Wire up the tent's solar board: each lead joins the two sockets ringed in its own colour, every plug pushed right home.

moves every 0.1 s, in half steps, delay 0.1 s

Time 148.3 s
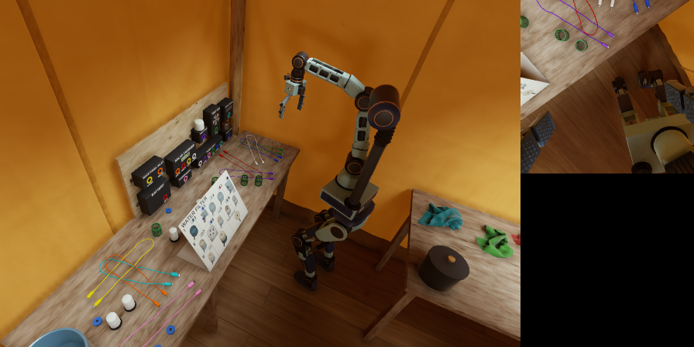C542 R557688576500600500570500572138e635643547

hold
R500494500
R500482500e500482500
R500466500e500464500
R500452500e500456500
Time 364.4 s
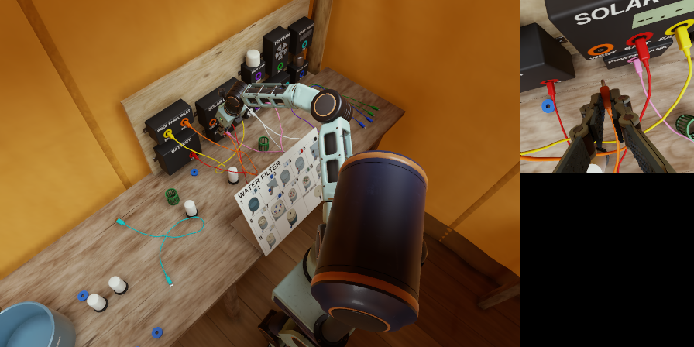C556 R468765482472592527569500572011e555669415

hold
hold
R494498510
R488498522
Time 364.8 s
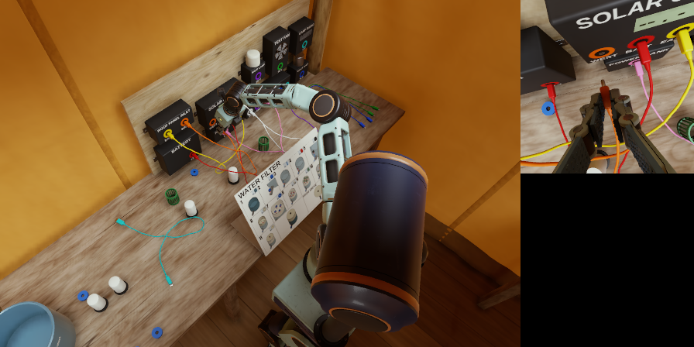C556 R467765483472592528569499572011e554670415

R486502526498500500500
R486502524
R488500520
R486500514
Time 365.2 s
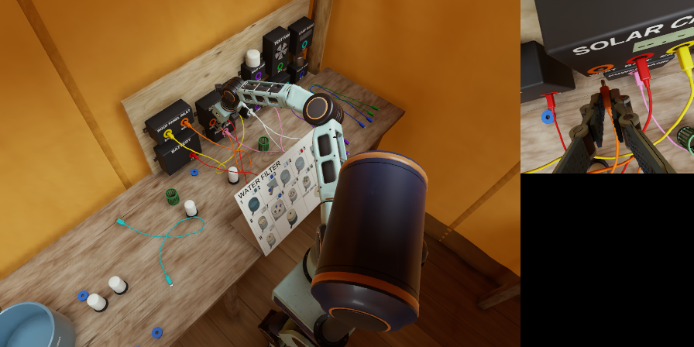C556 R464765488472592526569500573011e551674417

R488500512
R490500510
R492500510
R492500510
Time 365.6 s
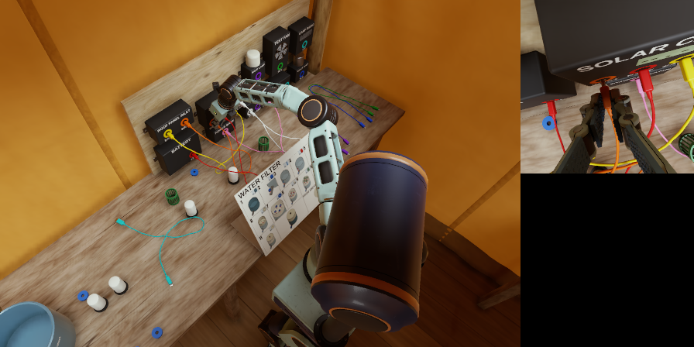C556 R462765490472592527569500573011e547677417

R488498512
R486498512
R484498514
R482498516
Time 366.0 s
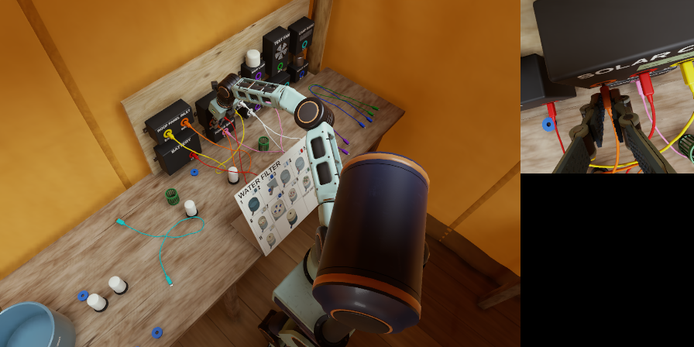C556 R461765491473593526569500572011e545679418

hold
R488498512
hold
hold
R494498506
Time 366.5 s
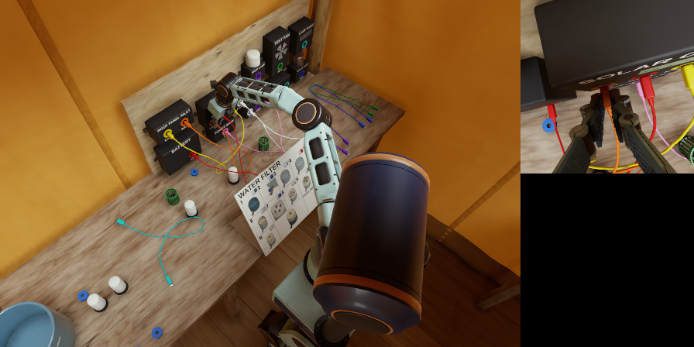C556 R460765492473593525569500573011e543680418

R498498500504500504524
R500498500
hold
hold
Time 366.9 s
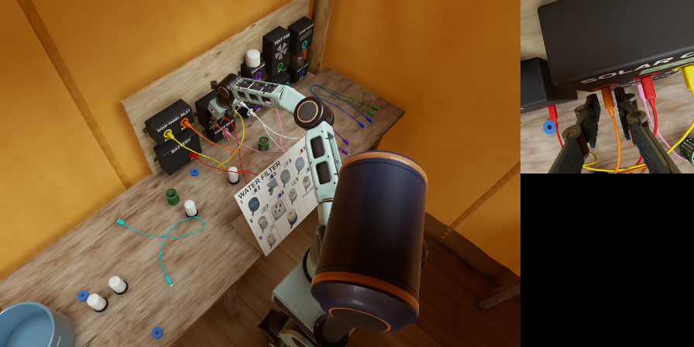C556 R460765492472592527569500573030e545678418

R502496498e508500502
R508478492e518486498
R520464480
R546468456
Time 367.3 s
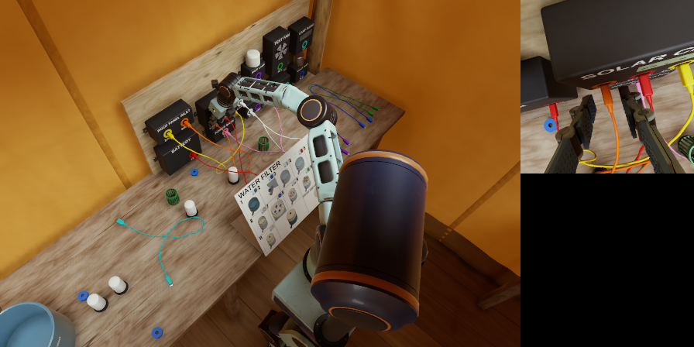C556 R462762491471592527569500573035e547677418

R570484432
R582498420e584432466
R578504420e578442464
R566506434
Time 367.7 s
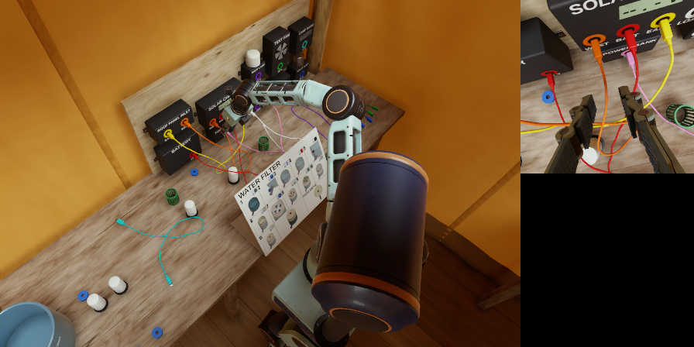C556 R477759476471592528569499572035e562662412

R552506448
R530504470
hold
hold
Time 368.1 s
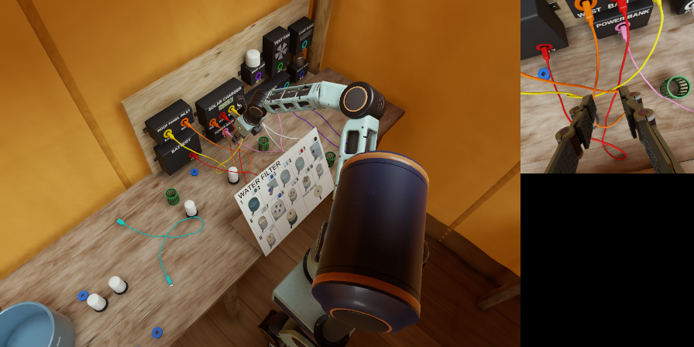C556 R486760467471592528569500572035e571654406

hold
hold
B500499500
B500497500
B500494500
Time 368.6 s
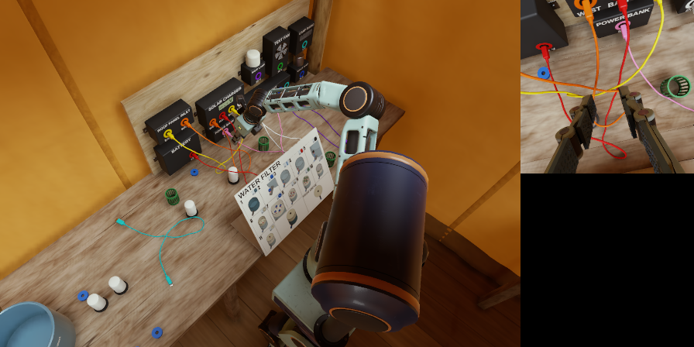C556 R486760468472592527569500573035e571654406

B500491500
B500488500
B500486500
B500484500
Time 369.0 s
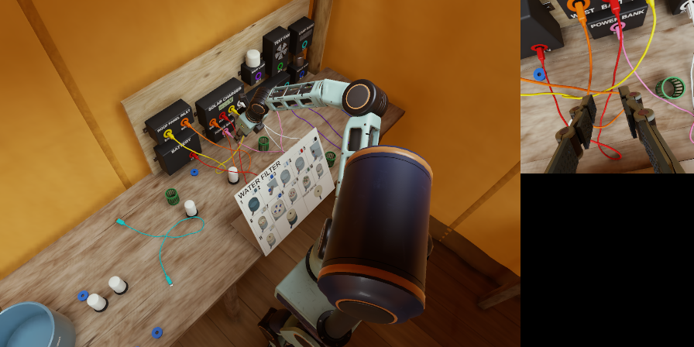C556 R488760470472592527569500573035e573654409

B500482500
B500480500
B500478500
B500475500
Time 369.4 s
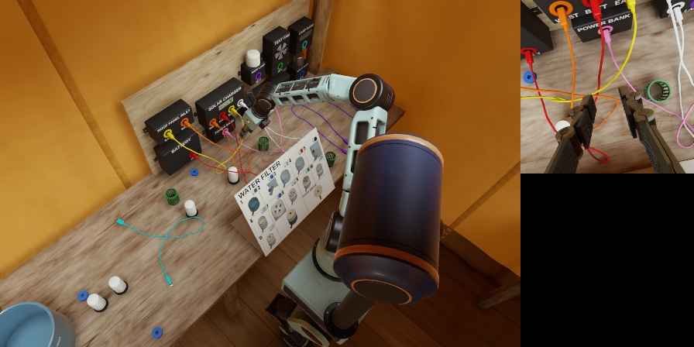C556 R494760476472592527569500573035e579654414

B500473500
B500472501
B500470501
B500469500
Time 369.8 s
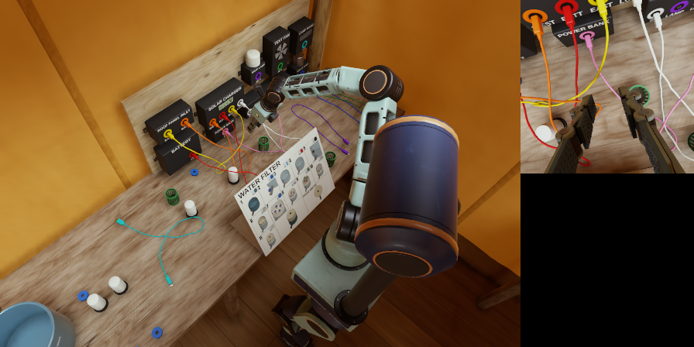C556 R502760484472592527569500573035e587654422

B500467500
B500465500
B500464500
B500463500
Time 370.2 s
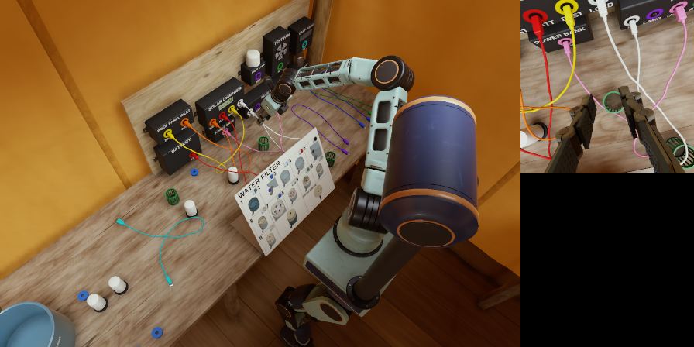C556 R511760494472592527569500573035e597654433

B500462500
B500462500
B500461500
B500461501
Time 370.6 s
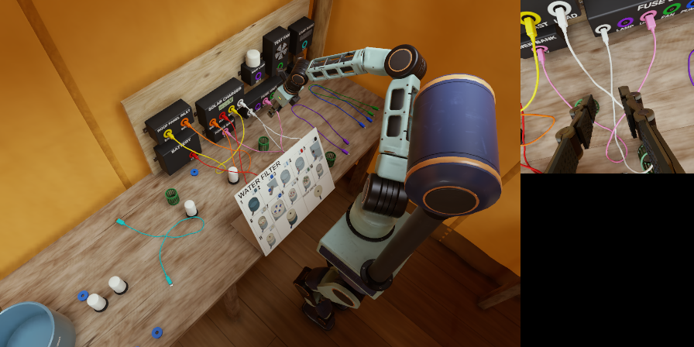C556 R523760506472592527569500573035e608654445

B500460501
B500460500
B500460500
B500460500
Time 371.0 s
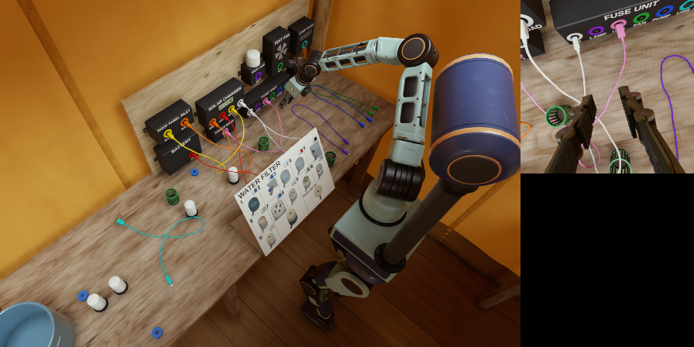C556 R535760519472592527569500573035e620654457

B500461500
B500462500
B500462501
B500462501
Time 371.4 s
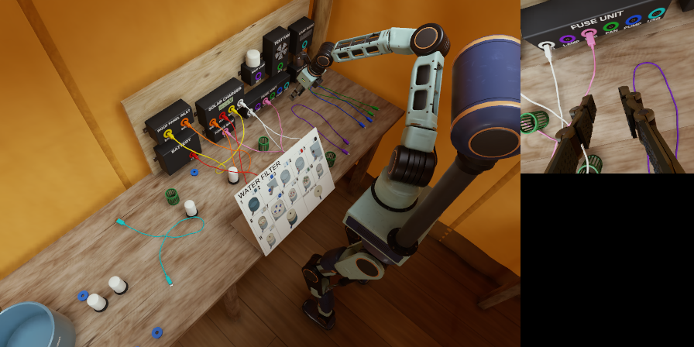C556 R547760531472592527569500573035e632654469

B500463500
B500464500
B500466500
B500467500
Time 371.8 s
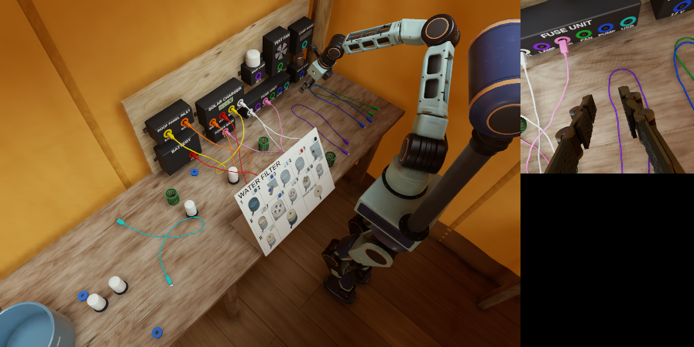C556 R558760542472592527568500573035e643654481

B500469500
B500471500
B500473500
B500474500
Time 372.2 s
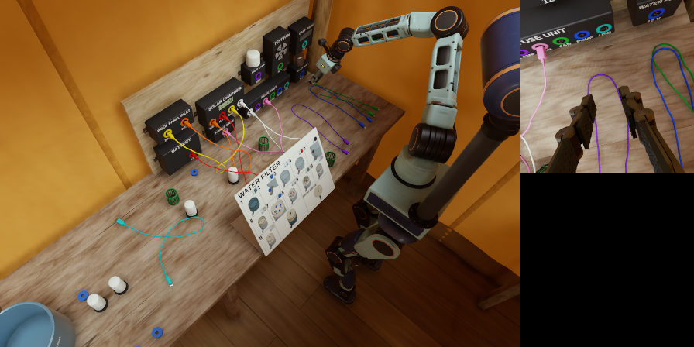C556 R567760552472592527568500573035e653654491

B500476500
B500478500
B500481500
B500483501
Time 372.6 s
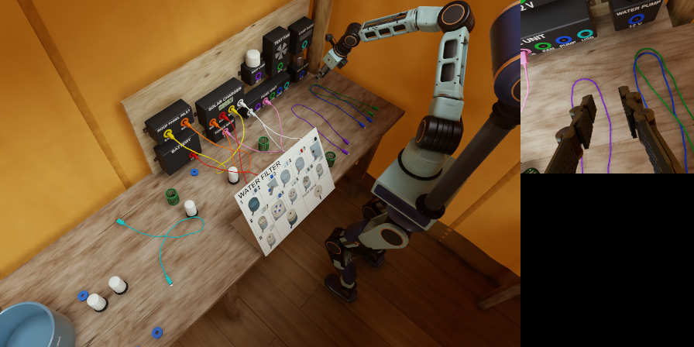C556 R575760560472592527568500573035e660654499

B500485501
B500487500
B500490500
B500492500
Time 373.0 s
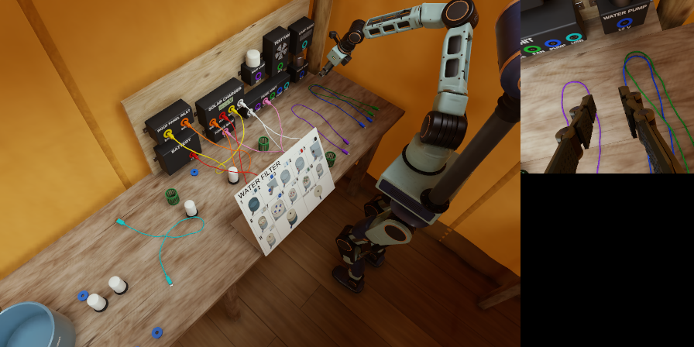C556 R579760565472592527568500573035e665654504

B500494500
hold
hold
hold
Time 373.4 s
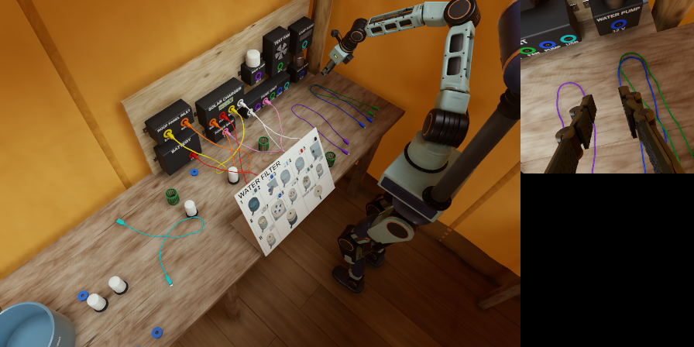C556 R581760567471592527568500573035e666654506

hold
hold
R508512474500476502500
R516524448502452502500
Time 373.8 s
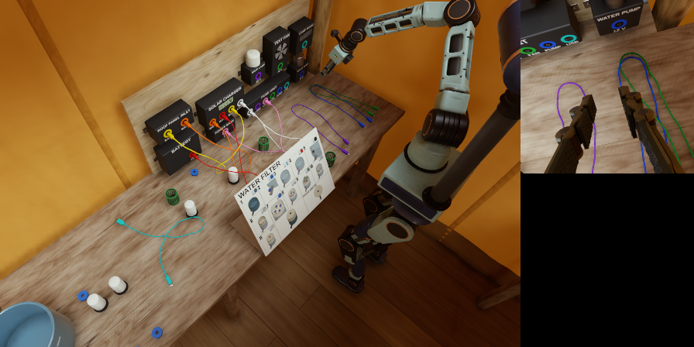C556 R581760566471592526567500575035e666654505

R520528440502436504500
R516528440502428504500e590576512
R516526446500428504500
R516522450500426504500
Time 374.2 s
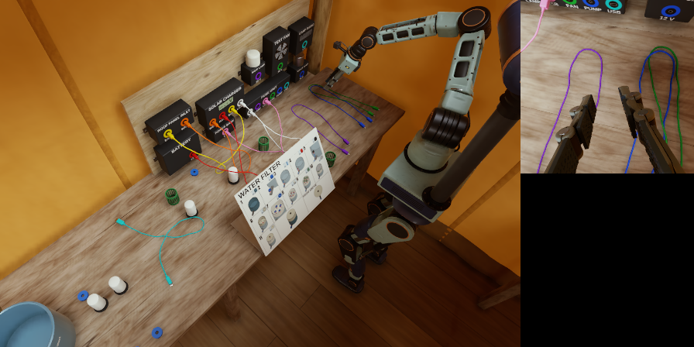C556 R585766553460591510524500597035e682664507

R514522452500426506500
R514524454498426506500e528588516
R514522456498426504500e510580518
R514522456498426504500e494566518
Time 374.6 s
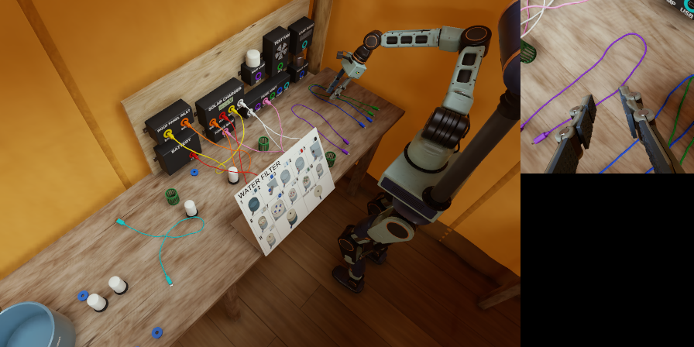C556 R589771543457589486470500595035e692682510

R514522456498426502500e478552520
R514520456498426502500e470544520
R514520456496426502500
R516520456496426502500
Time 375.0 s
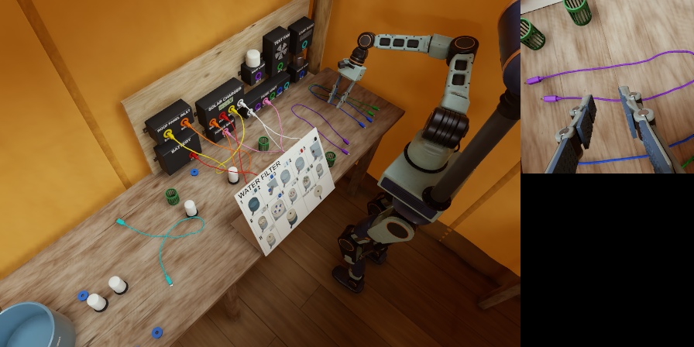C556 R592775533469588464424500565035e689695514

R516520456496426502500
R516522456496428502500e450520518
R518522456496428500500e450520516
R518524454496428500500e450516514
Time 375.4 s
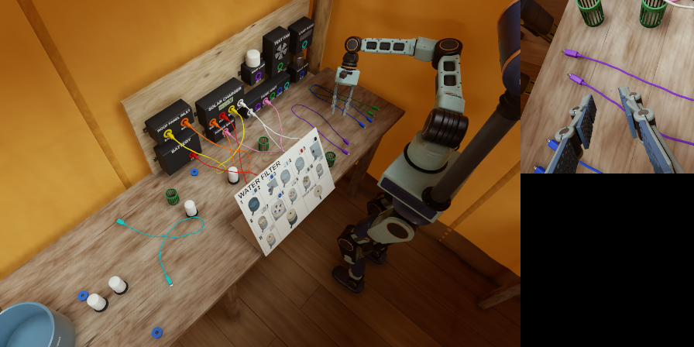C556 R596780524492586450401500515035e679700518

R518526452498426500500e446514514
R518532448496426498500e452516510
R520538444496430498500e452514510
R522546444498438498500
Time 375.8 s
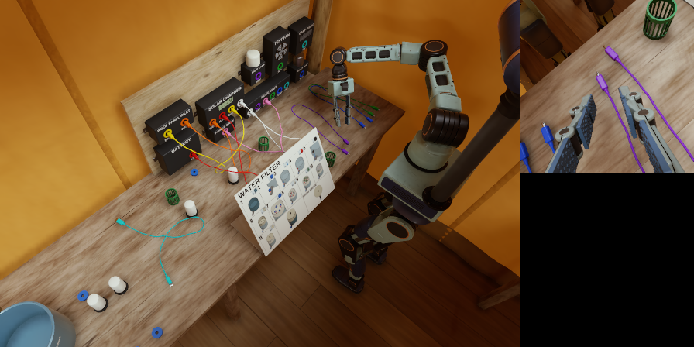C556 R600786513521585451408500461035e668704521

R514548460498462498500
R506546480e492526500
R502528492e504524498
R502508498e502504500
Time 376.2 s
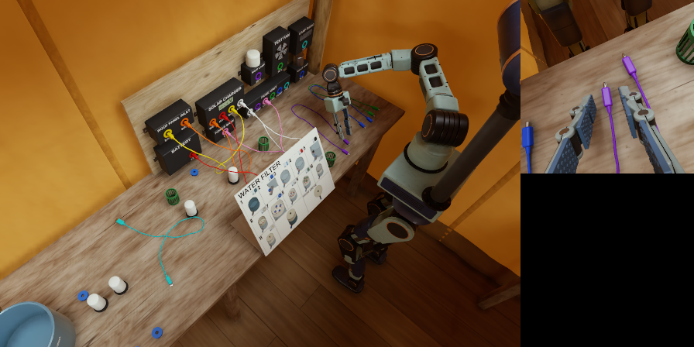C556 R603796506533584456420500440035e662708521

Re502498500
hold
hold
R500502500500500500486
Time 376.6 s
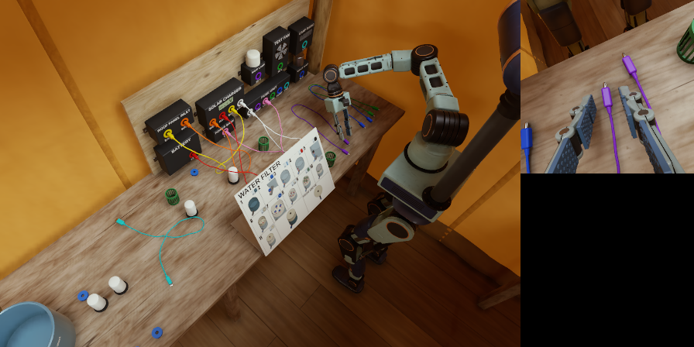C556 R603796506533584456419500441035e662709521

R502504498502502500500
R504506496502504500500
R506506496500504500500
R506506498500504502500
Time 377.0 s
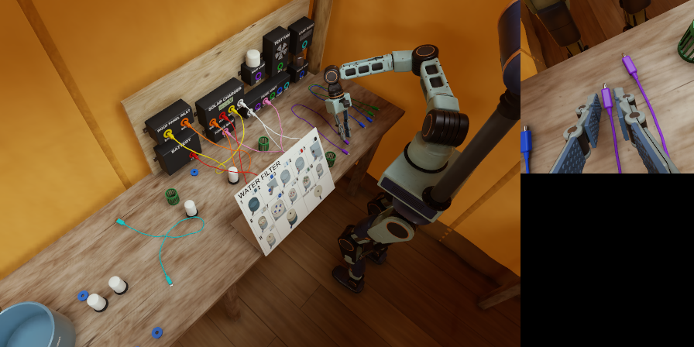C556 R603797505532584456419500442021e663709521

R504508496500506502500
R504508496500506500500
R504508498
R502510500
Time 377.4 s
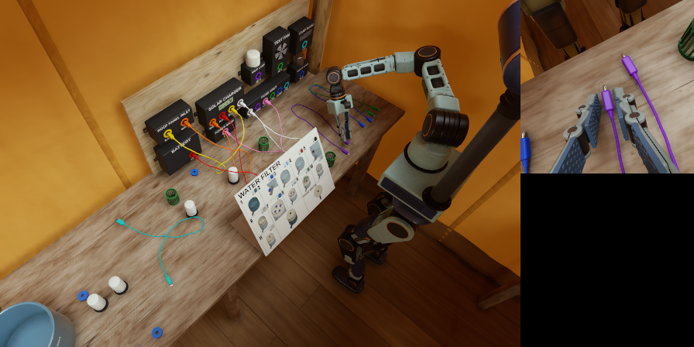C556 R604799504530584455416500445021e665710521

R500512500
R500512500
R500510500
R500510500
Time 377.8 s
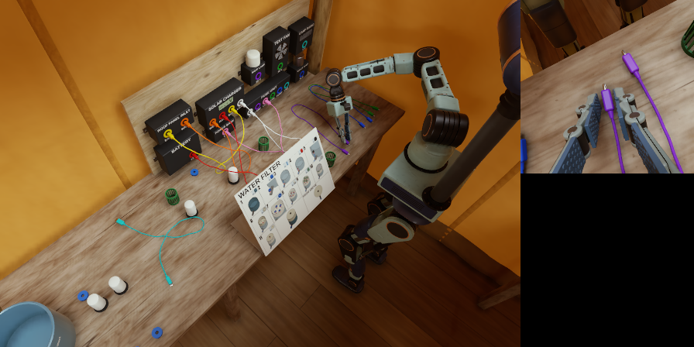C556 R605801504530584455416500445021e665711521

R498512500
R498512500
R500500500500500500490
R500500500500500500490
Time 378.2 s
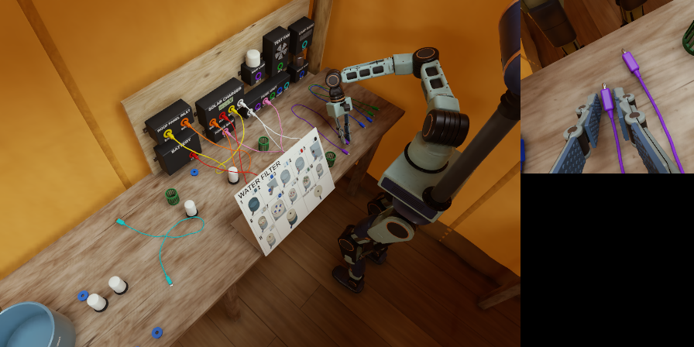C556 R605802504530584455416500445021e664712521

R500500500500500500490
R500500500500500500493
R500500500500500500494
R500500500500500500494
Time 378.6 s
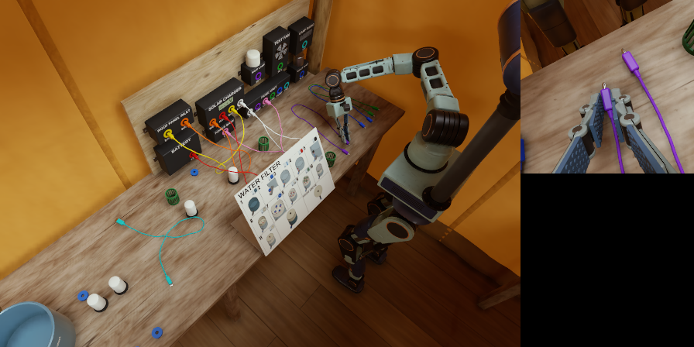C556 R605802504530584455416500445012e664711521

R500490500500500502494
R500468500
R492442504500508500500e510470500
R476420510500526500500e512466500
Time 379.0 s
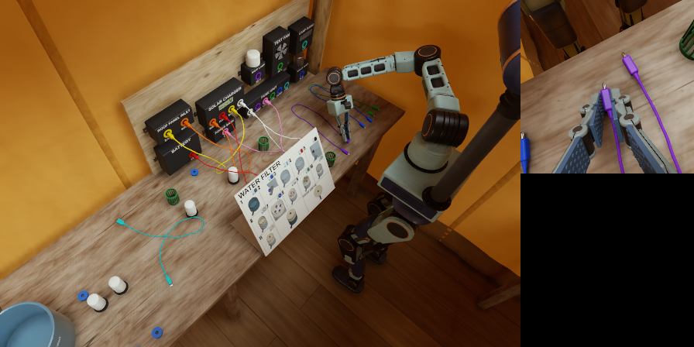C556 R604798505529584455416500446012e666709521

R460414518498544500500
R446420526498560500500
R436430528498570500500e518476496
R436440528498574500500e526482494
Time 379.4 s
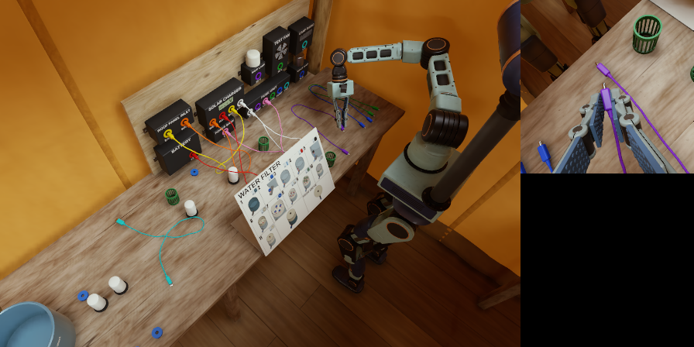C556 R595780509511584447402500479012e669701520

R442446526498574500500e532480492
R444450526498574502500e536478490
R446454526500572502500e536472488
R446458528500572500500e534466486
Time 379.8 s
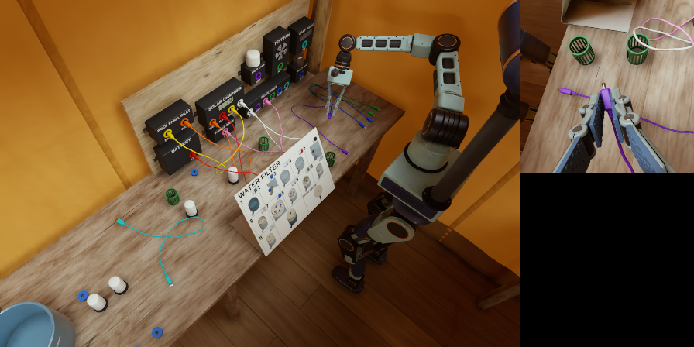C556 R582768514481584448406500534012e675696519

R446466532500574500500e530466486
R446480536500574502500
R444496534500572502500
R442514526500572502500
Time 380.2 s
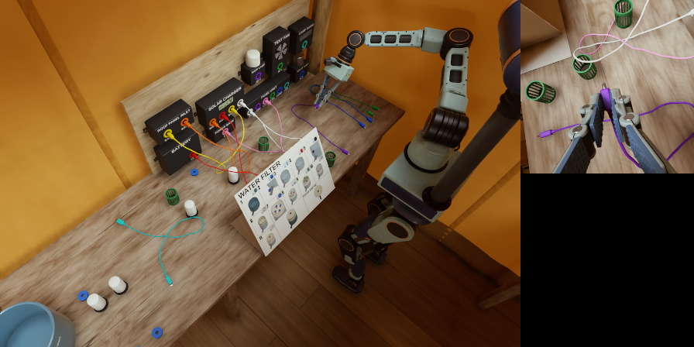C556 R570762521457584466438500578012e681689516

R436526514500574500500
R434532504500574500500
R442530496502564500500e412392480
R460520494502544500500e410406476
